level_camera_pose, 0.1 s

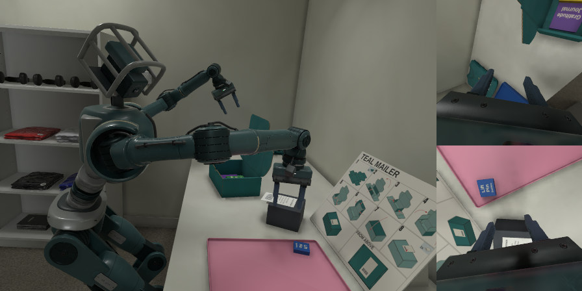R 242 387 827, -1 100 0, -99 -1 12, 63. L 80 185 1473, 48 87 13, -83 50 -23, 64. Base. Camera 502, 2 25 97, 100 -7 0
R561597457499600500401499512063 L520546618548587513417550477064 B500500500

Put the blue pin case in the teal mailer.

R566598446499600500402499517063
